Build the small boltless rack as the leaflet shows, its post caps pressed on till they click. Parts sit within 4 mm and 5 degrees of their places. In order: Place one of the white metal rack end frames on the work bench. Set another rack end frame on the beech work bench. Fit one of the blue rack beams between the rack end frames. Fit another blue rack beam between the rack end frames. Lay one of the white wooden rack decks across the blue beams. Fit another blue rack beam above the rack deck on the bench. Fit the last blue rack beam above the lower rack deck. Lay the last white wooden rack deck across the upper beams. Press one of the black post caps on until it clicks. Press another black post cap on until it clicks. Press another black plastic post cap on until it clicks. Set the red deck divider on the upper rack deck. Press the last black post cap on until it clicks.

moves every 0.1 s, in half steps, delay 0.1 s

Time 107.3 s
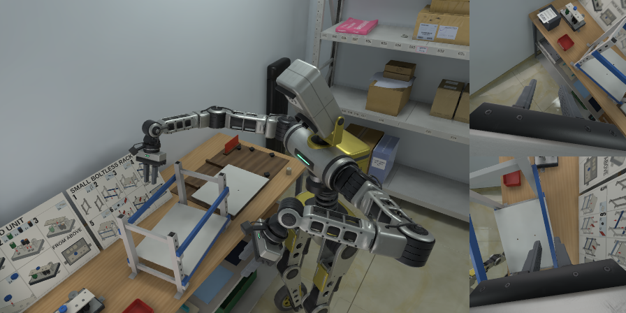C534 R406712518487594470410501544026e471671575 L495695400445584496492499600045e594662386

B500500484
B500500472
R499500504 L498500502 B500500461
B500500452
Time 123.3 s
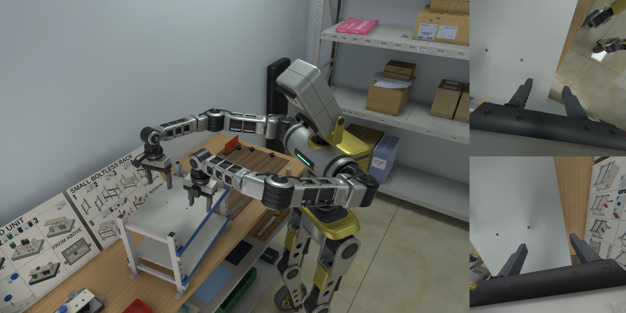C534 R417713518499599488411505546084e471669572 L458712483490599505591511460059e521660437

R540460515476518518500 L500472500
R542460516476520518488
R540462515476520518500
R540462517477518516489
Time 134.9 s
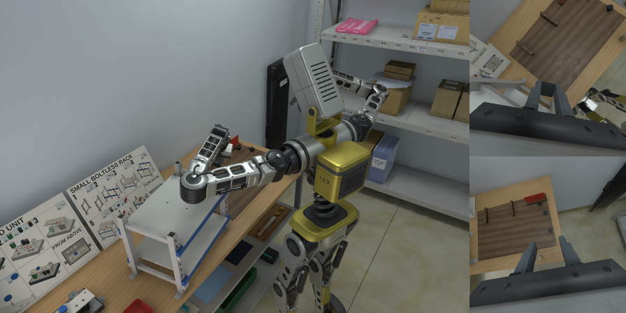C534 R566695656454584531557501582044e657671618 L468712552487588545598517494025e460676457

L430462425498468500500
L429470420498466500500e537534452
L427480418498466500500e536542460
L425486418498466500500
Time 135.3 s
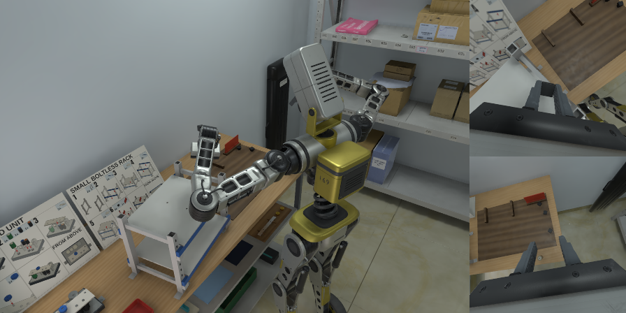C534 R566695656454584531557501582044e657671618 L451705533476588540596517522025e468684446

L425490418498464500500
L428492416498464500500
L428490416498464500500
L428490416500464498500e524518482
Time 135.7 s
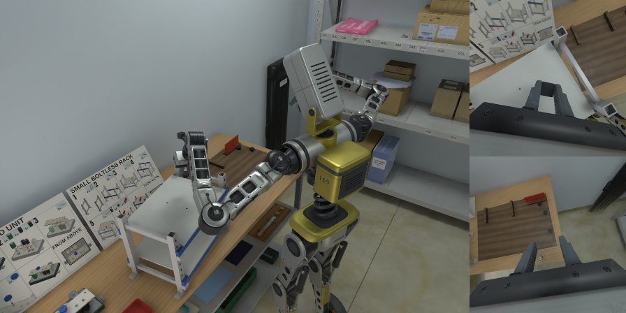C534 R566695656454583531557501582044e657671618 L437704517467589533588516544025e475689439

L428492416501466496500e516516491
L430492416501466494500e509508496
L430494416501468492500e505502497
L432494417502468490500e498496502
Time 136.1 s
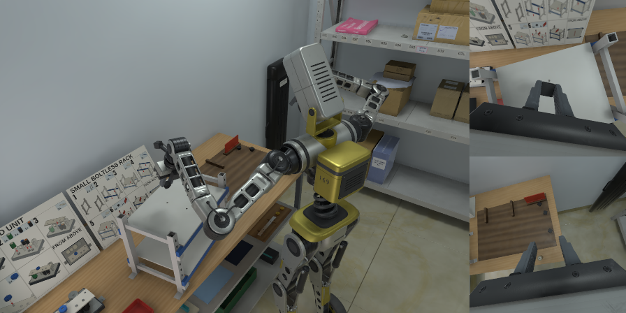C534 R566695656454584531557501582044e657671618 L421702498464590525575511565025e478692437

L432494417502468490500e493494505
L431494419502468490500
L433494419502468488500
L433498423502470490500
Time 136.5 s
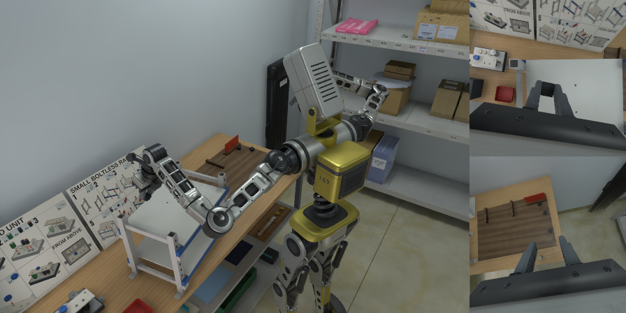C534 R566695656454584531557501582044e657671618 L406701480467593519558504582025e476689438

L433504431504472491500
L443520455501480494500
L456530482500488498500
L476522498
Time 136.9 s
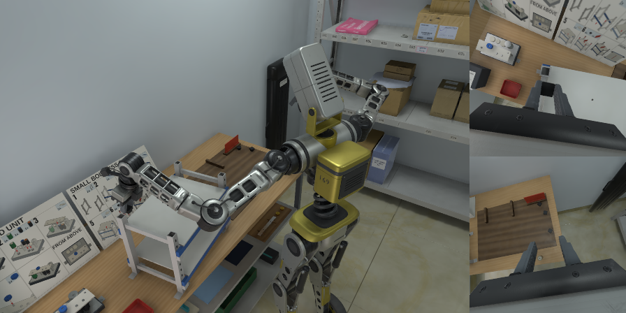C534 R566695656454584531557501582044e657671618 L394705470470594515544499590025e472685441

L491508503
hold
hold
hold
L487504506
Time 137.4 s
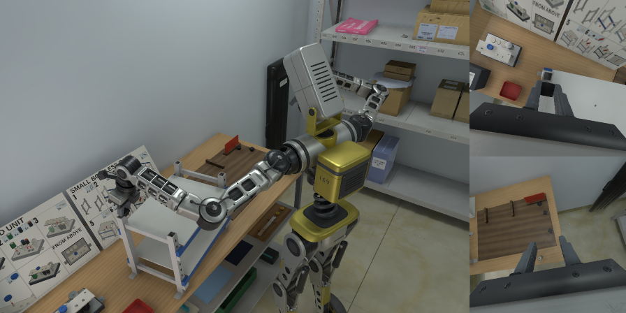C534 R566695656454584531557501582044e657671618 L393706470469594515544500590025e472685442

L476508512
L474510512
L480512509498500502500
L489512504
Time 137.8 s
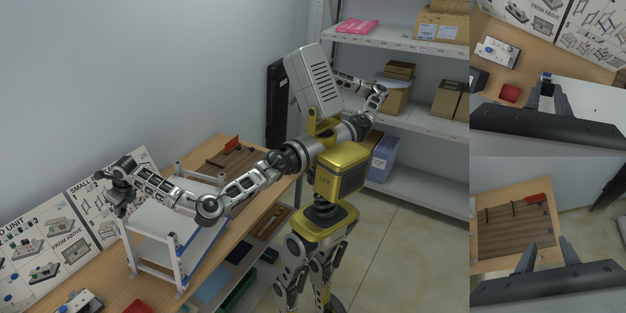C534 R566695656454584531557501582044e657671618 L388707472470594515544500590025e469683444

L498514502
L500516500e502510498
L500514498
L500514500
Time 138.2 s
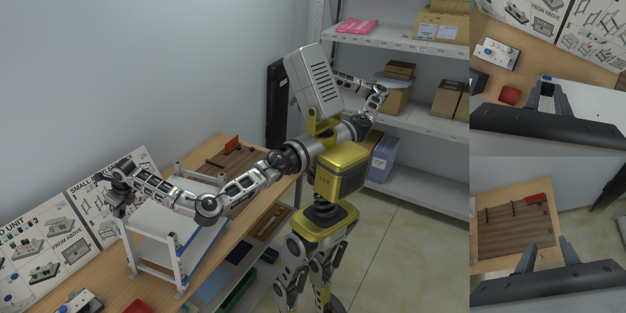C534 R566695656454584531557501582044e657671618 L387711473469594515544501590025e469684444

L500514500
L500516500
L500520500500500498500
L500516500
